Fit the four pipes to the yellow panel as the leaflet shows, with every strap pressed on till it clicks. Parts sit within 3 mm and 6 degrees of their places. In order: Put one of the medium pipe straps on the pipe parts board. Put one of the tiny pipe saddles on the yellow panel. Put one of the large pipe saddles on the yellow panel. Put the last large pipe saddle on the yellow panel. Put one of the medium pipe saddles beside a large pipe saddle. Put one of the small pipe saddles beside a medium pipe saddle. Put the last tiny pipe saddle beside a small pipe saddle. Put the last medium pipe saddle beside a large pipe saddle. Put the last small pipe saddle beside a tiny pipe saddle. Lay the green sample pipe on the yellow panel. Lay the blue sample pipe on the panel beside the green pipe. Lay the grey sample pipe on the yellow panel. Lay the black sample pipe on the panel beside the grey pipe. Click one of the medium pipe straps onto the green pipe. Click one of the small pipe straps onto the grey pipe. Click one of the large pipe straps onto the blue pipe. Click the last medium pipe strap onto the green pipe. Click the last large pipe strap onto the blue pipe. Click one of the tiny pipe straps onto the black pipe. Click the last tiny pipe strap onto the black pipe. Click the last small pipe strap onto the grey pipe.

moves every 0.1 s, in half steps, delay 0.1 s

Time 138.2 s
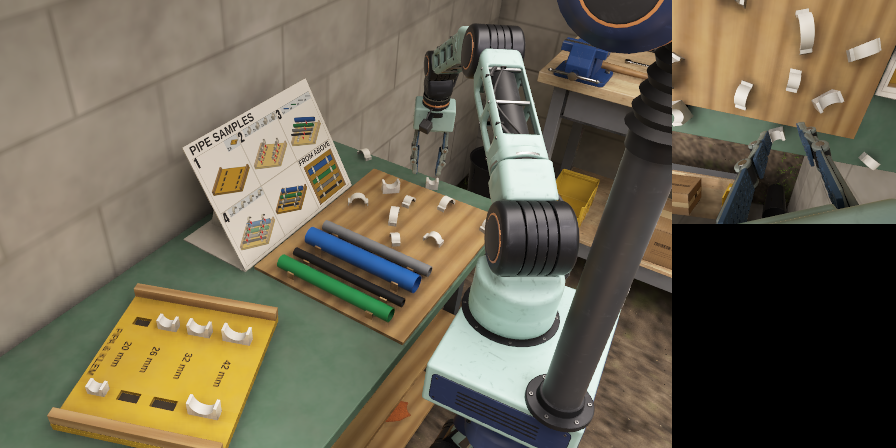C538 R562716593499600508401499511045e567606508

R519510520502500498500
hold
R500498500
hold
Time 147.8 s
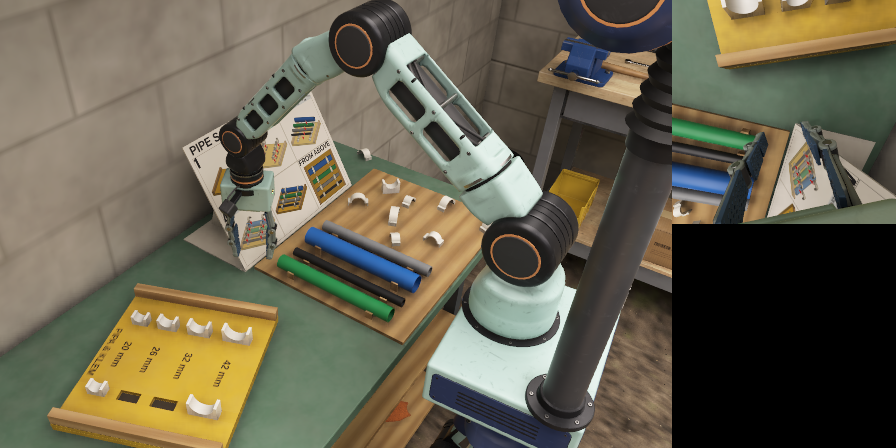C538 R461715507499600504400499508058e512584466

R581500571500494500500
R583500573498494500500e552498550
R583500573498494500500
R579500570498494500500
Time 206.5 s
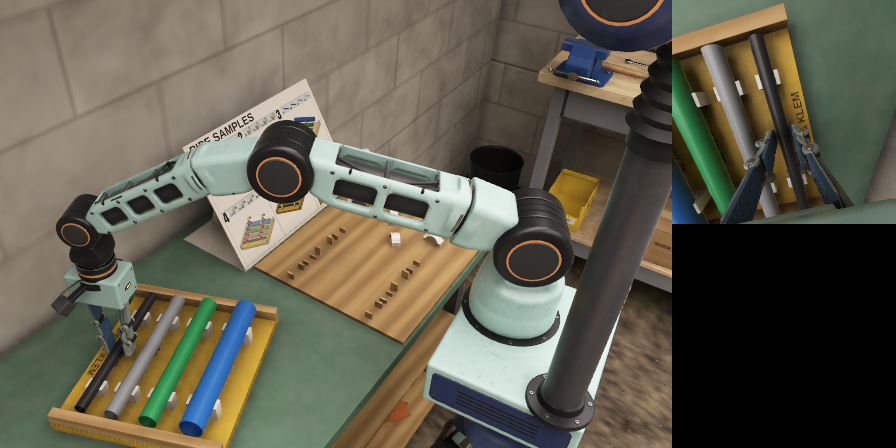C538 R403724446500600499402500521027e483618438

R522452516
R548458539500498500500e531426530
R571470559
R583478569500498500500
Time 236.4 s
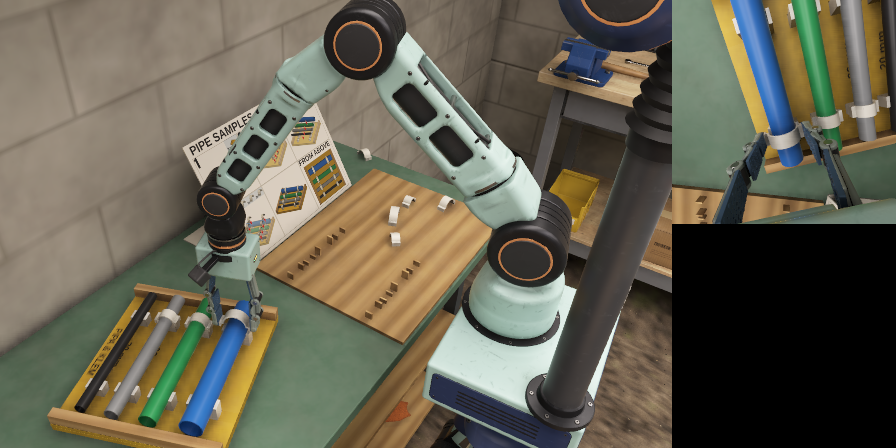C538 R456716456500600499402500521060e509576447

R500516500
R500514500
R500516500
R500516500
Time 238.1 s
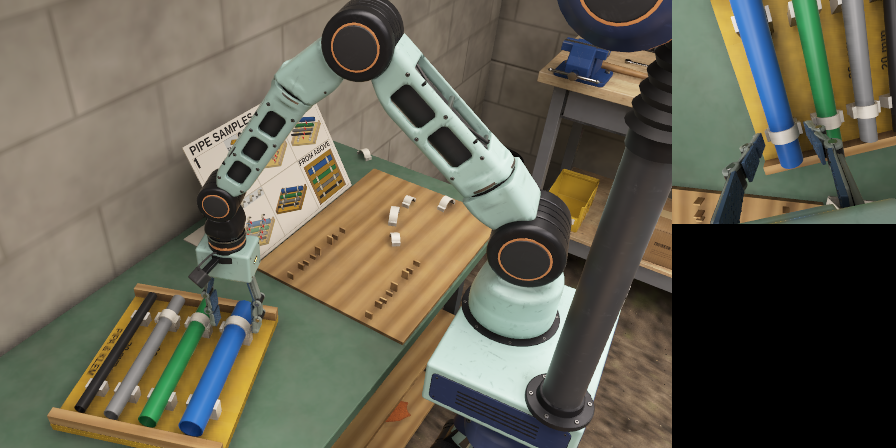C538 R456715457500600499402500520068e510576447

R556484577500484500500
R565492584500480498497
R568498587500480498500e546492553
R569500585500480500500e546494553
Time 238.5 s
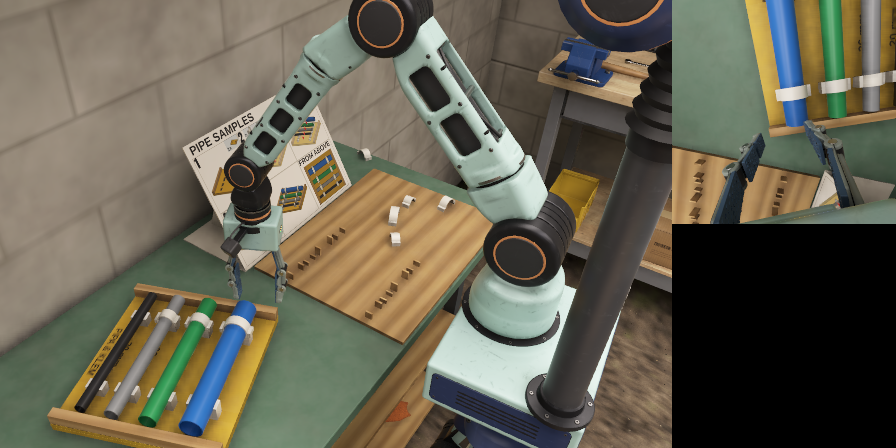C538 R467711472500600500400500509066e519571455

R569500583500480500500e544496548
R571500581500480498500
R571500581500482498500
R571500581500482500500
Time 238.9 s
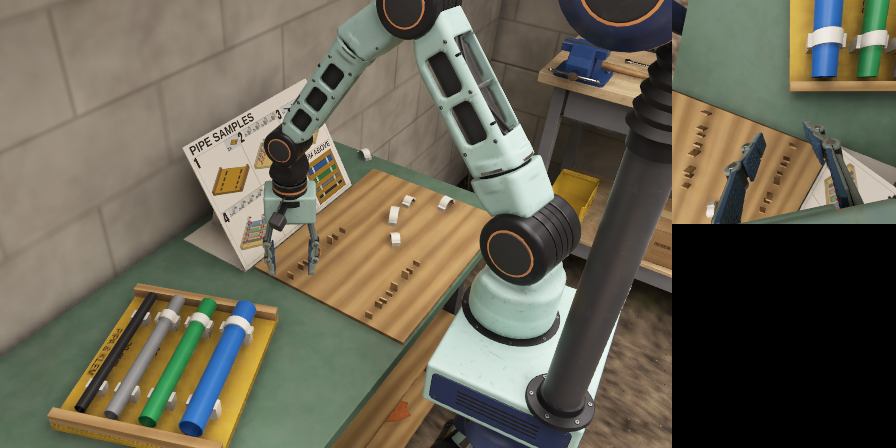C538 R482711491500600500400500493065e529570466

R574500580500480500500
R576500580502480498500
R576500578502480498500
R576500576500480500500
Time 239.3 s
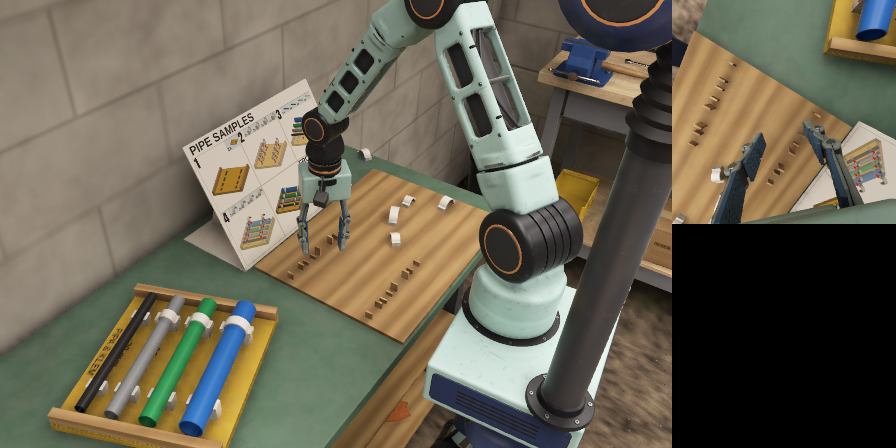C538 R498710508500600500402500479065e539571474

R577502574500480500500e556512538
R578502576500480498500e557514536
R580500575500480498500
R581500573502482500500
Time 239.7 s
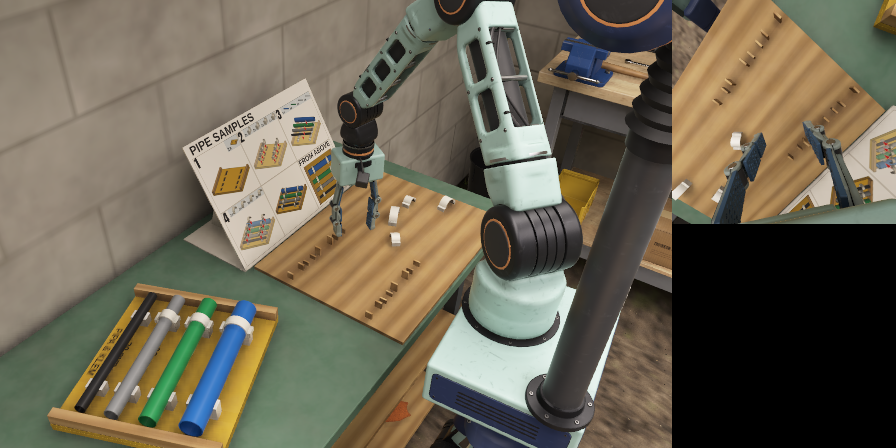C538 R514711525500600500407500464065e551573483

R583500573502482500500
R583500571500480500500
R583500571500480500500
R584500567502480498500
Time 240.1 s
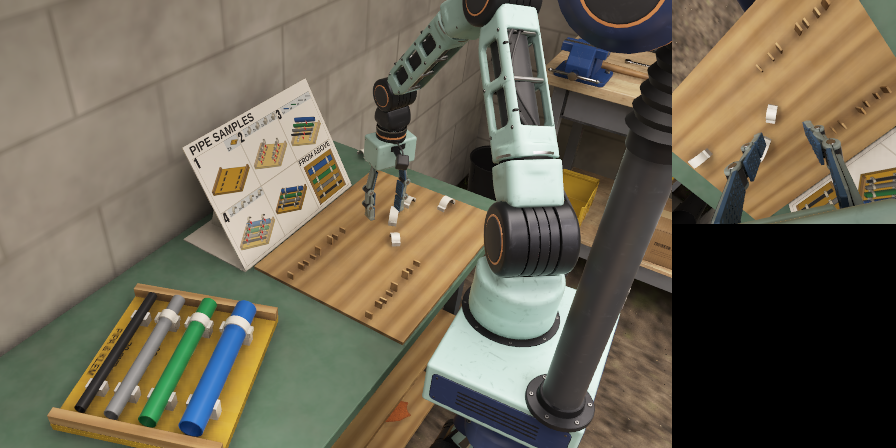C538 R532710542499600500413499450065e563577489

R586500568502480498500
R584502565500480500500
R588504566500480500500e559536524
R586506564502482500500e555538524
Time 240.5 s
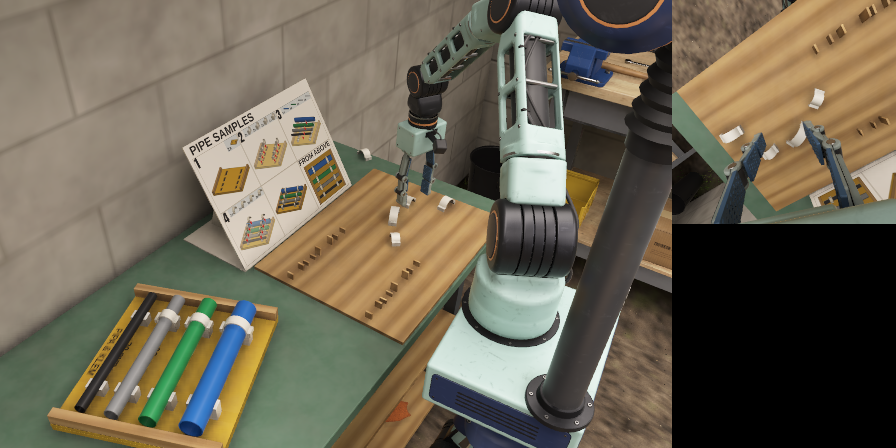C538 R550711557499600500422499438065e575583495

R579512558502484500500e547540522
R572522551500484498500
R552532537500488498500
R533534522502492500500
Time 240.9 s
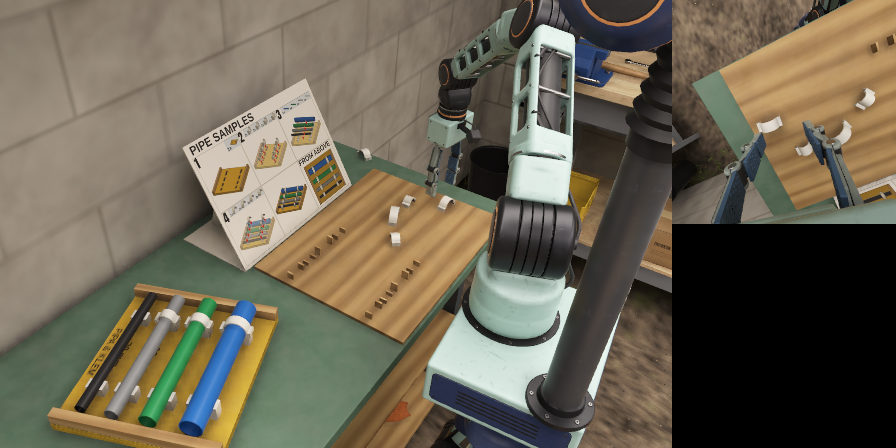C538 R567713570499600499431499428065e585593500

R515522509
R504506503
hold
hold
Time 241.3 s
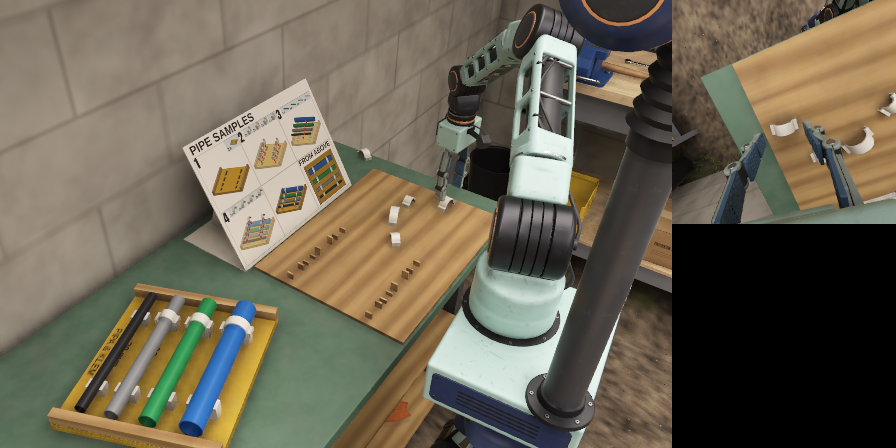C538 R572718573499600500434499425065e588597503

R500514502
R500530502
R500538500
R500536498
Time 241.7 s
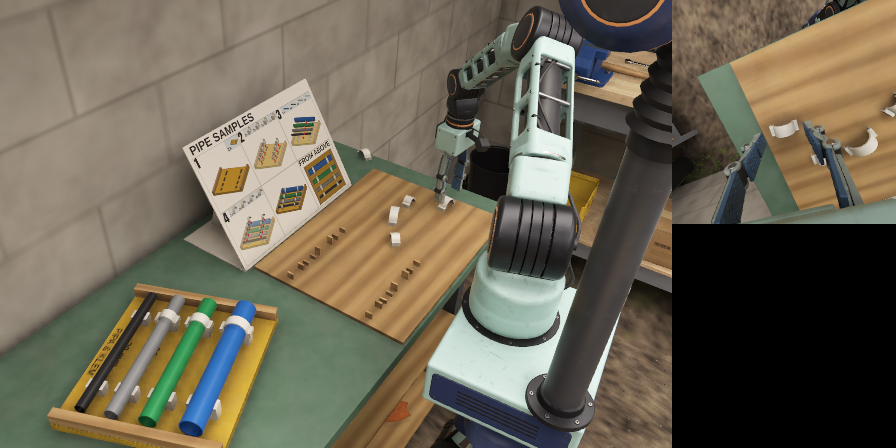C538 R572721573499600500433499425065e587599504

R500530498
R500520500
R498510500
hold
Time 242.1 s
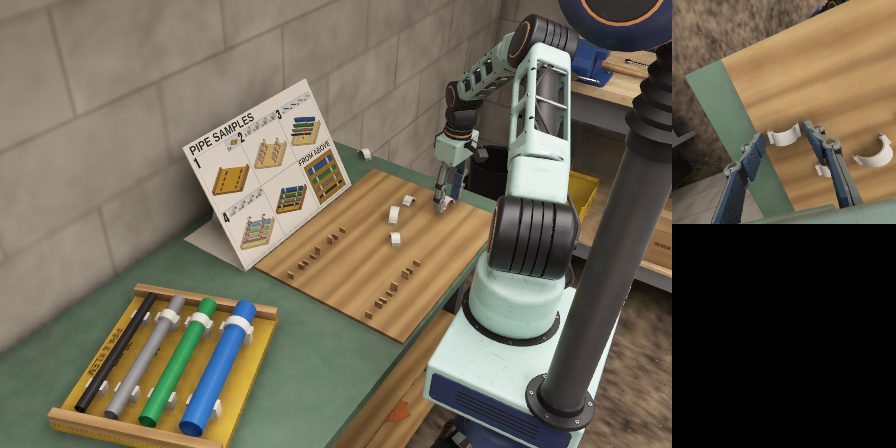C538 R572728573499600500433499425065e587603505

hold
R500500500500500500476
hold
hold
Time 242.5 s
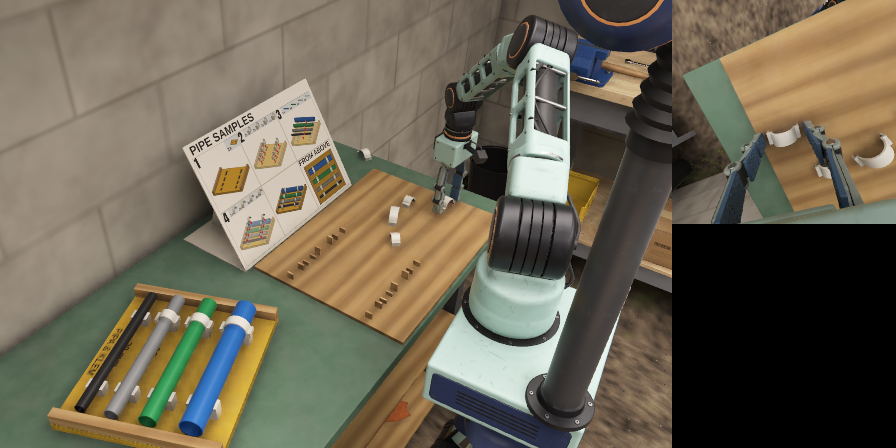C538 R571728573499600500433499425063e587603506

hold
hold
hold
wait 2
R500476500
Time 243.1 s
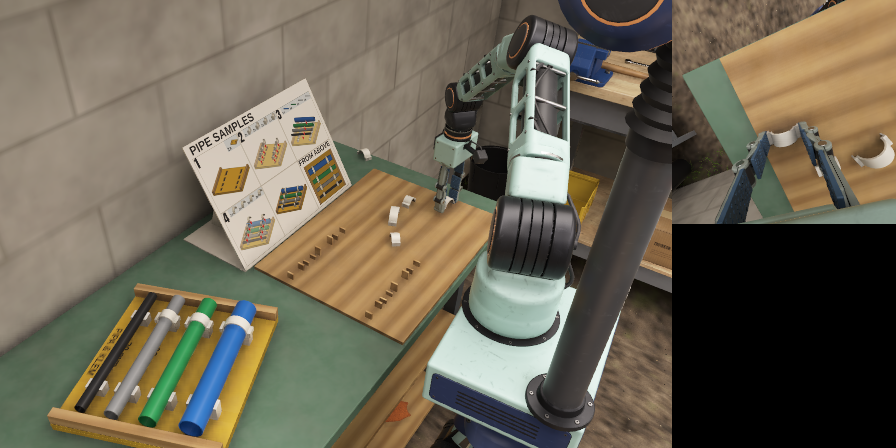C538 R571728573499600500433499425050e587603506

R497452495500498500500
R481434479500492500500
R464430463500486500500
R448440446498480500500
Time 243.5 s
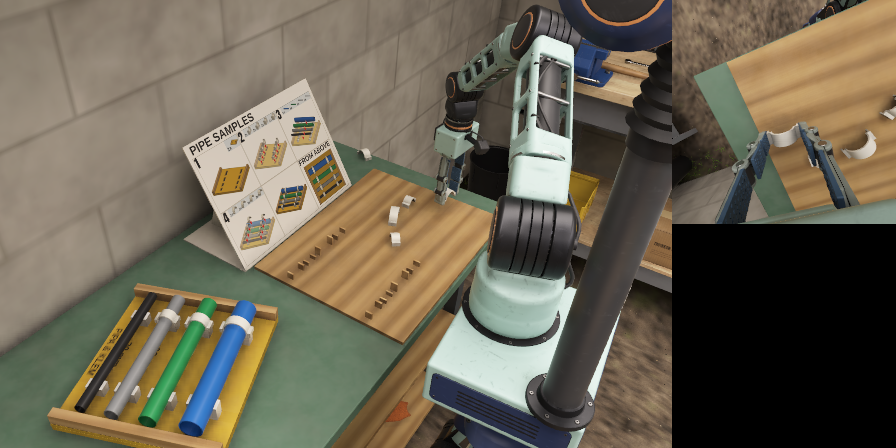C538 R570719571499600501435500424050e586596502

R434454434498474500500e484444463
R427470427498470500500e482450464
R426478422498470500500e477456468
R424486422498470500500
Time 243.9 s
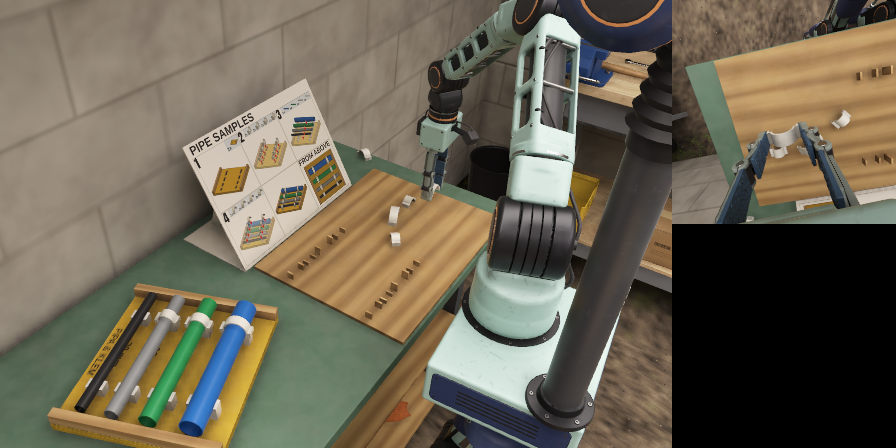C538 R557708557499600501451501413050e583582493

R424492422498468502500
R423494420498468502500
R424496420498468500500
R424498422500470500500
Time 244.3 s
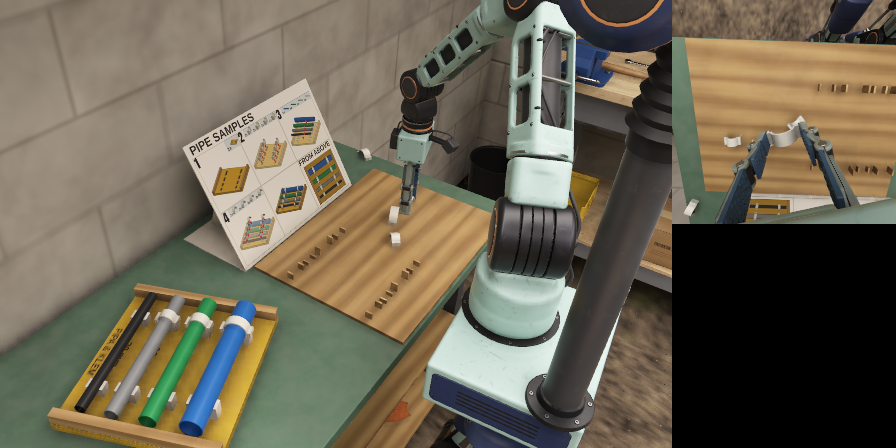C538 R541706539499600500473500404050e576575487

R422502422498470500500
R424500422498468502500
R422500422498468502500e470490487
R424500420500468500500e466492488
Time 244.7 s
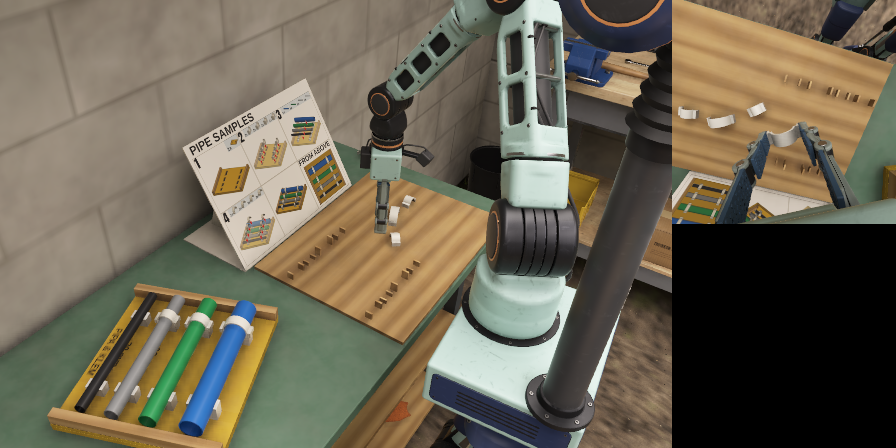C538 R524706522499600500496500400050e568570482

R424500422500470500500
R422500422500470502500
R422500422498468502500
R424500422498468500500
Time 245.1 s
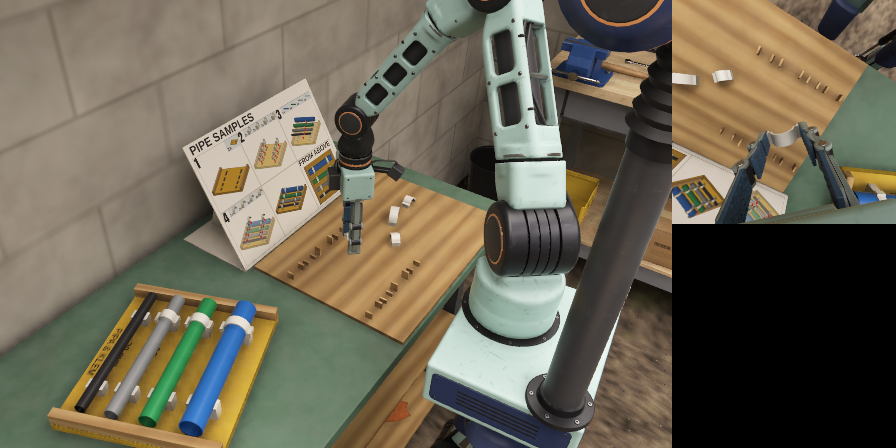C538 R508706504499600500519501402050e559568479

R424502420498468500500
R423500420500468502500
R423500420500468502500
R424500422500470500500
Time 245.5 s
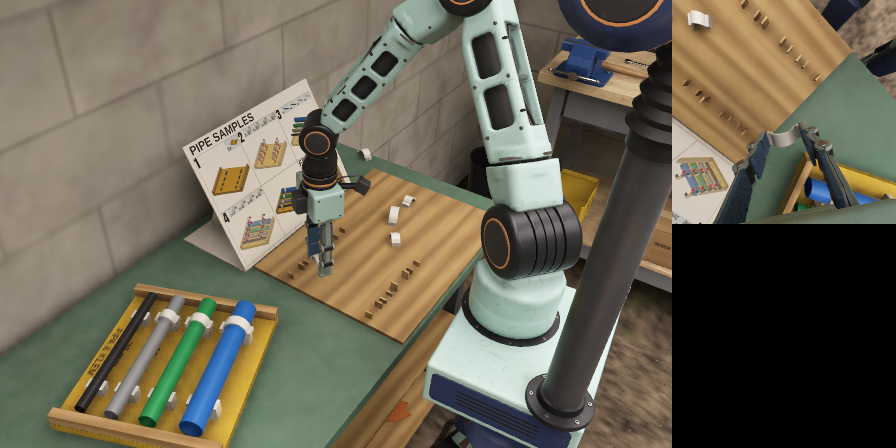C538 R492706487499600500543500410050e548569476

R424500422500470500500e448518495
R422500422500468502500
R423500420498468502500
R423500420498470502500
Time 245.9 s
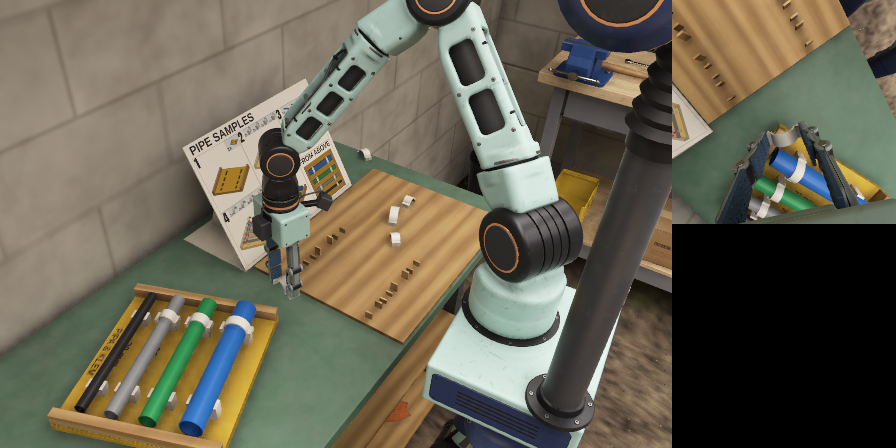C538 R475706469500600500562500422050e536572474

R424500422500470502500
R424502422500468502500
R424502420500468500500
R424504420500468500500
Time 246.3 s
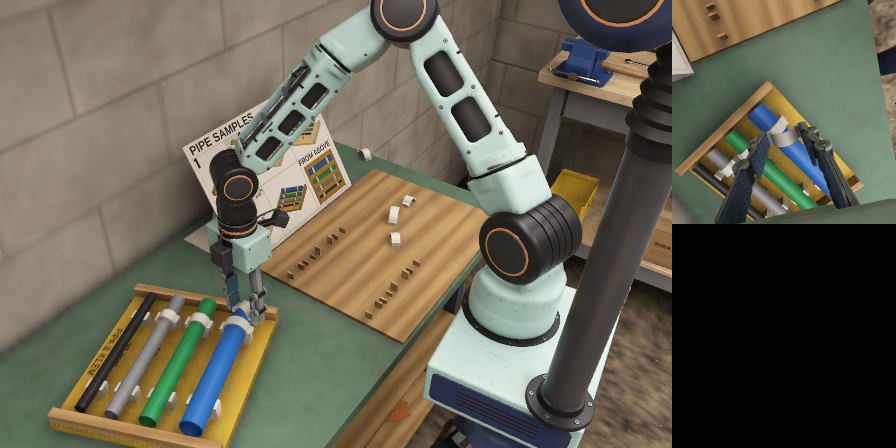C538 R459706452499600499579500439050e523578471

R422506422500470502500e437542477
R424510422500470502500e437548475
R426514422500470502500e436550469
R429520427500472502500e441550465
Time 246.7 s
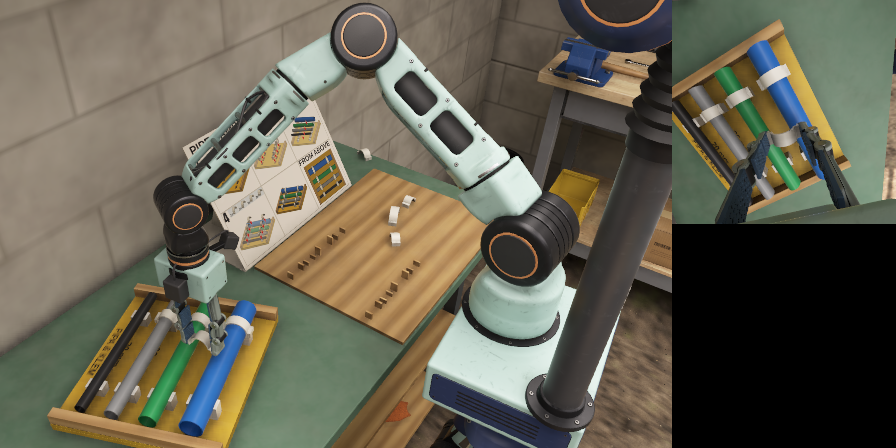C538 R443707434500600499591499459050e508588465

R438526435500474502500e445550464
R455534454500480502500e458546472
R474536473501490504500
R488524490499496504500
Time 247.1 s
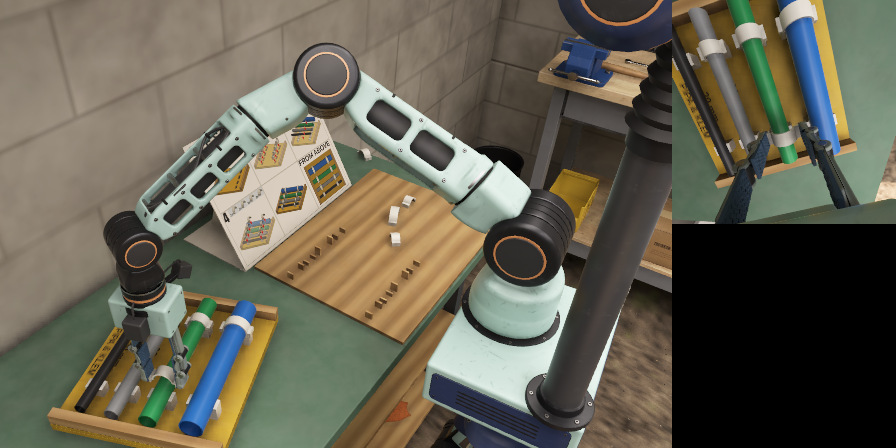C538 R430713420501600499597499477050e496599458

hold
hold
R500500500500500500500
hold
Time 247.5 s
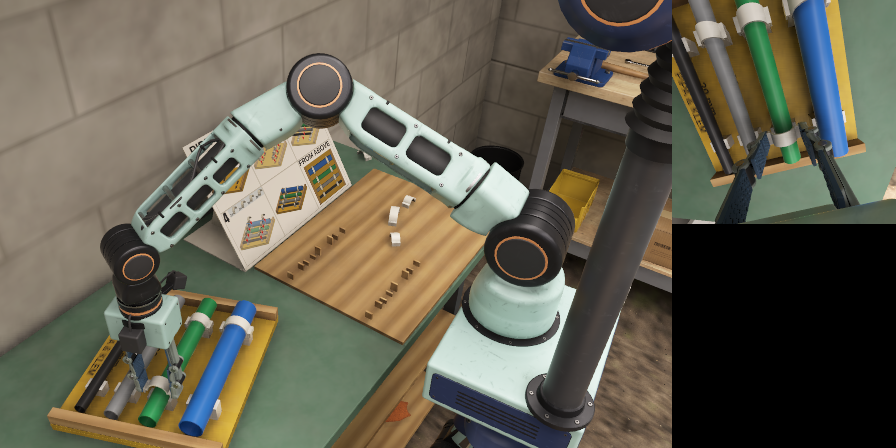C538 R428716419499600499598501479050e495601457

R500508500
R502514500
R502516500
R500514500
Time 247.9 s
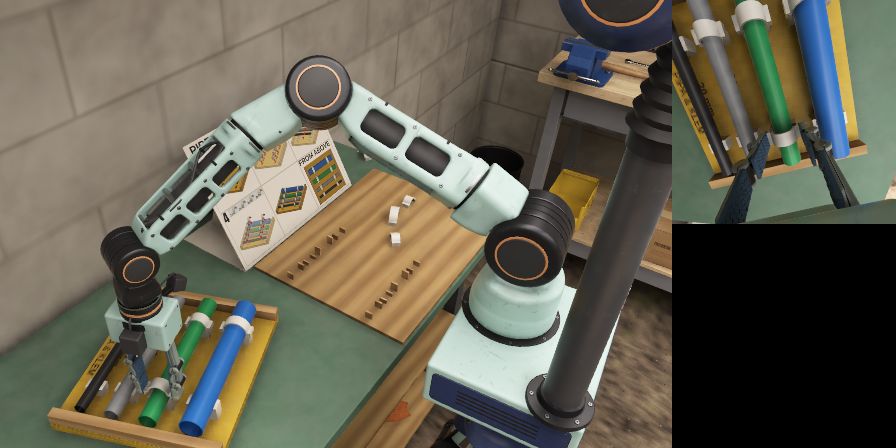C538 R428718419499600499598500479050e494602456

R500516500
R500516500
R500510500
hold
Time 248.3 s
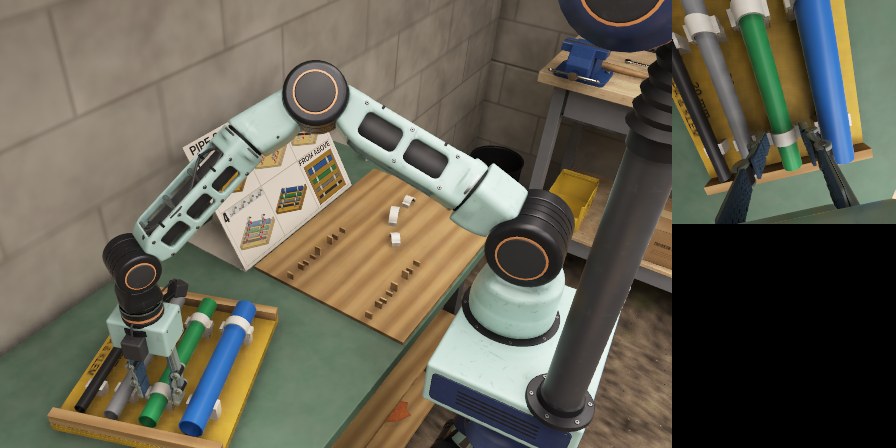C538 R428720419499600499598500479050e493603456

hold
R500504500
R500500500500500500515
R500500500500500500508
hold
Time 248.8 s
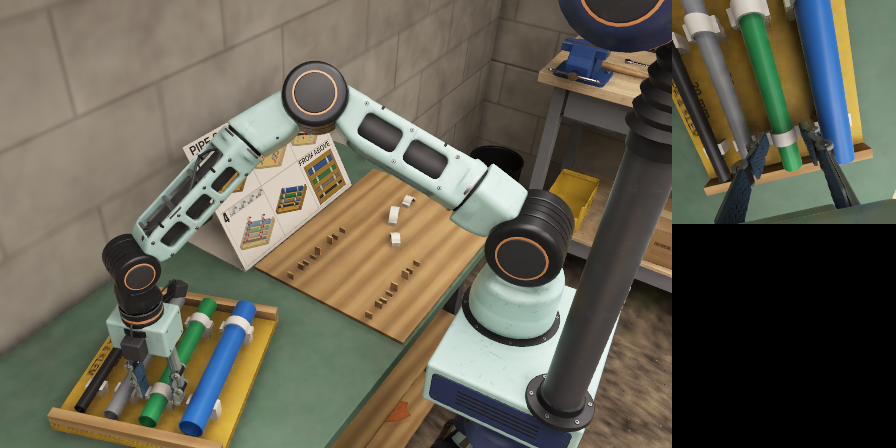C538 R428721419500600499598500479056e493604456

hold
R500496502
R500476502
R505456505500502500500
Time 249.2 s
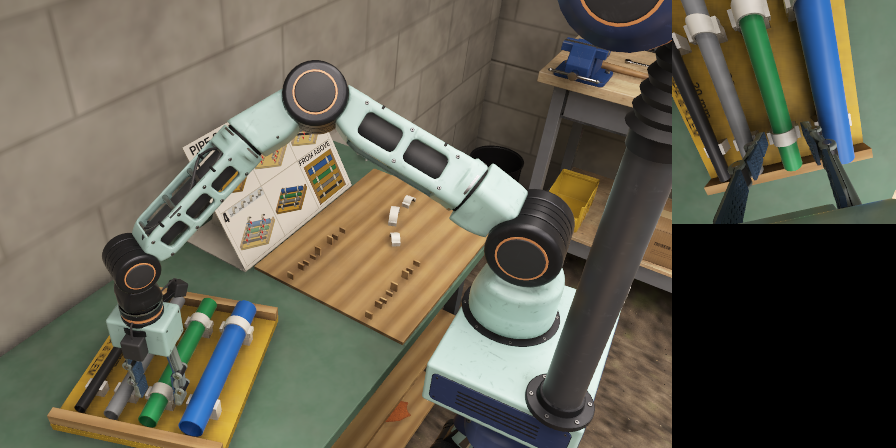C538 R428720419500600499598500479058e493603456

R524454528500510500500
R545462556500518500500
R560474577500524500500e557452546
R567484581500526498517e559458549
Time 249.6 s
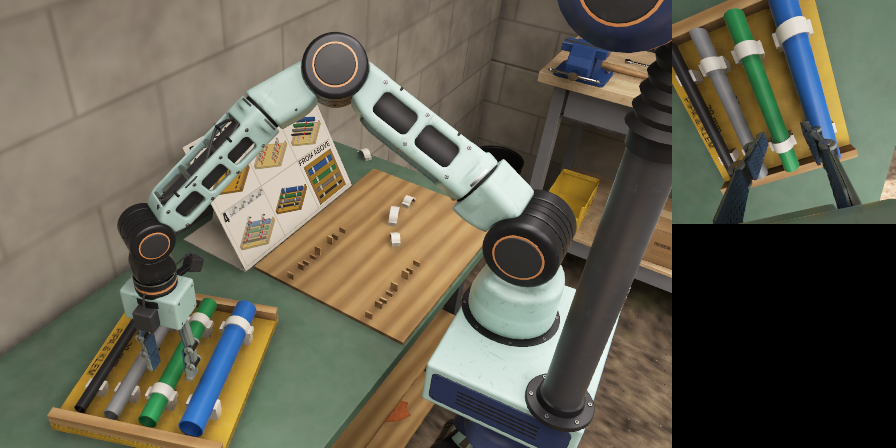C538 R435711427499600499595501470058e500594460

R569492583498528498500
R569494585498528498500
R570496587500528498500
R567498583500528498500
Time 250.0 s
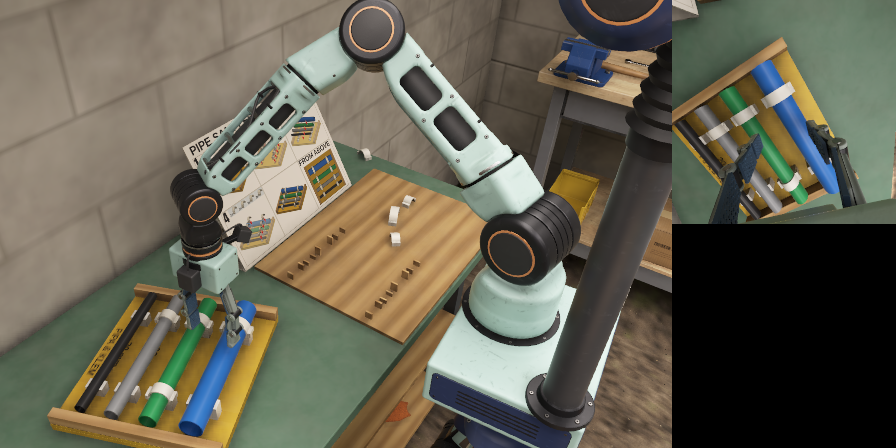C538 R450709446499600499587500451075e513585470

R569500585500528498500
R568500587500528498500
R569500585500528500500e560482527
R571500585500528500500
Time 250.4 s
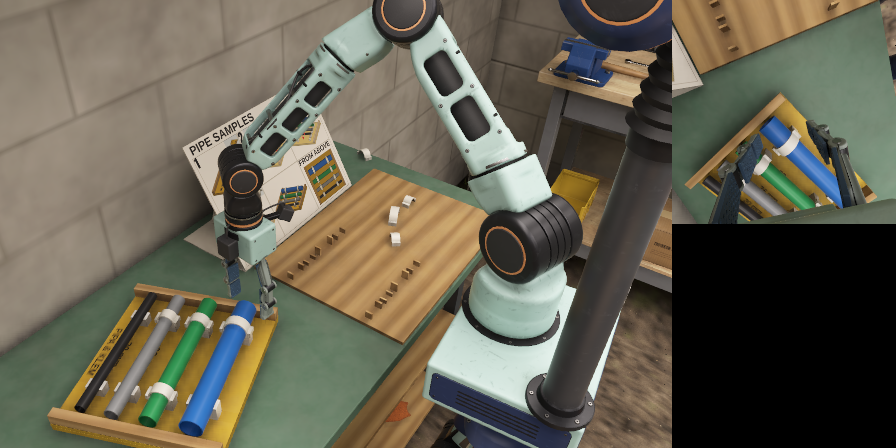C538 R464709465499600499574500433075e526579475

R569500585500526498500
R569500585500528498500
R567500583500528498500
R569500585500528500500
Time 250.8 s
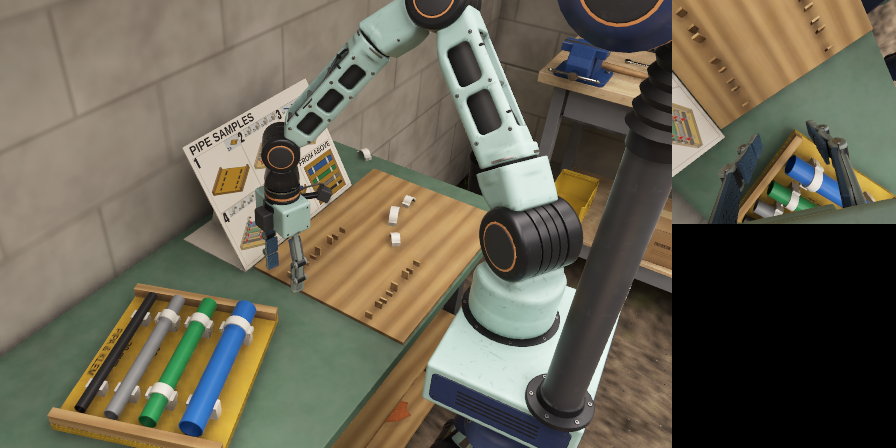C538 R479709483499600499559500419075e539575480

R570500587500528500500
R569500585500528498500e552500519
R569500585500528498500e548502518
R569500585502526500500e546504516
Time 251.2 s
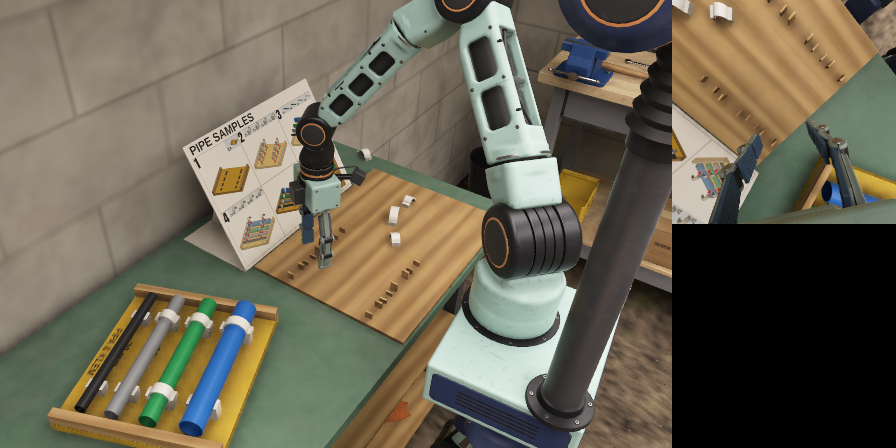C538 R493709502499600499540499408075e550575484

R569500585502526500500e544506516
R567500583500528498500e540510517
R567500583500528498500
R571502585500528498500
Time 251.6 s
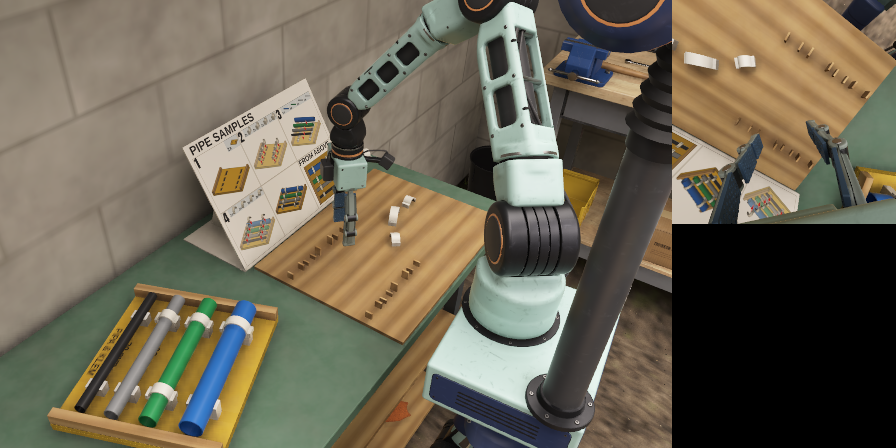C538 R508709521499600499521499402075e560576488

R569504583502528500500
R569506585502528500500
R567508583500528500500
R567512583500526498500
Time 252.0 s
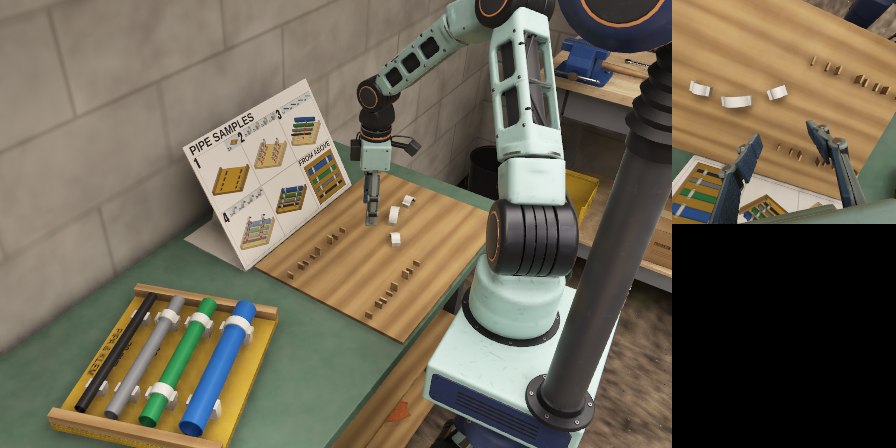C538 R523710540499600499499499400075e568580492

R564518578502524498500e528536527
R557524571502522500500
R540530550502516500500
R525534531502512498500
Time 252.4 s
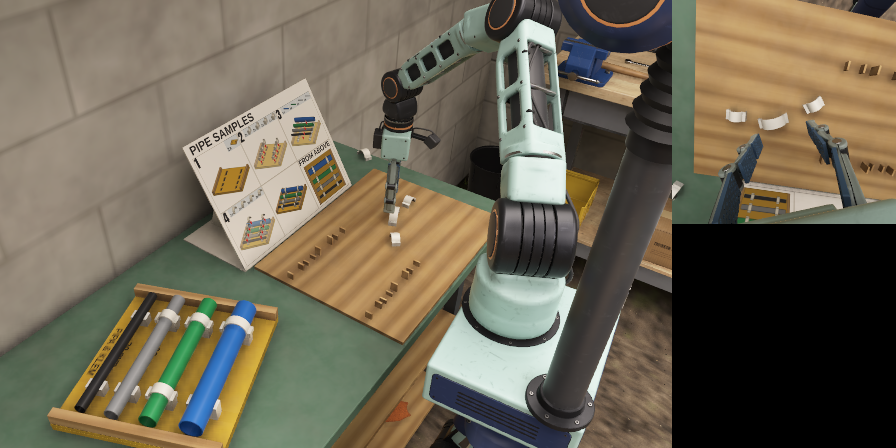C538 R536714556499600499482499402075e574588499

R510522514
hold
hold
hold
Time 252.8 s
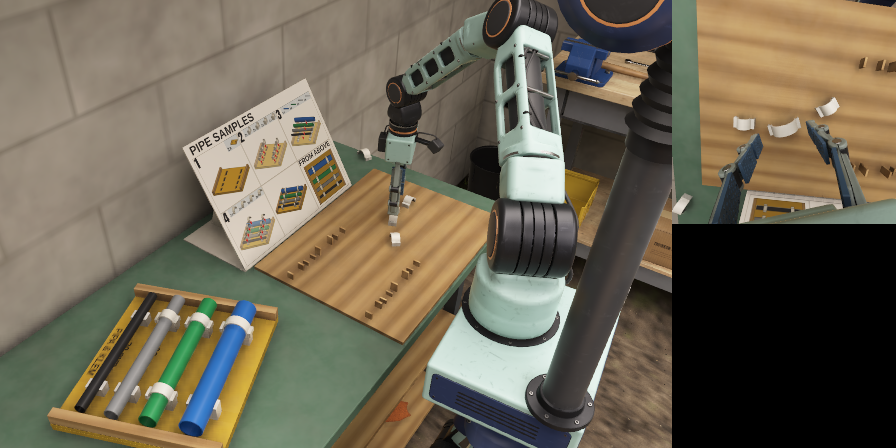C538 R538718559499600500478500402075e574592501

R498514500
R500530500
R500540500
R500538500
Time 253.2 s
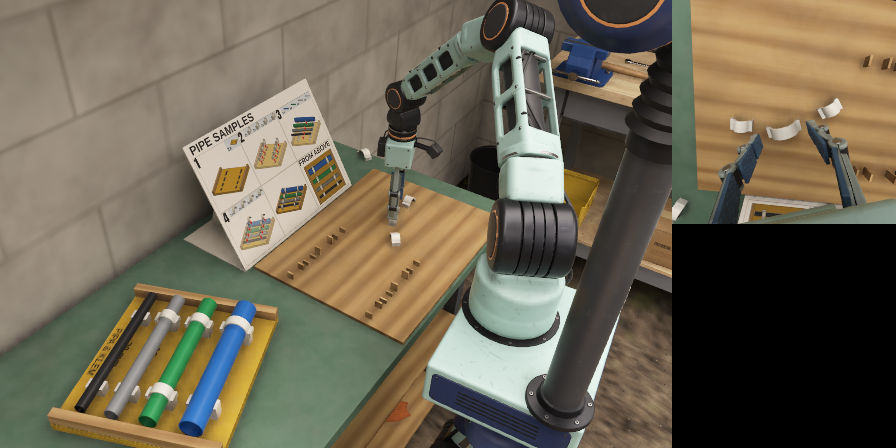C538 R538722559499600500478500402075e574594502

R500530500
R500520500
R500510500
hold
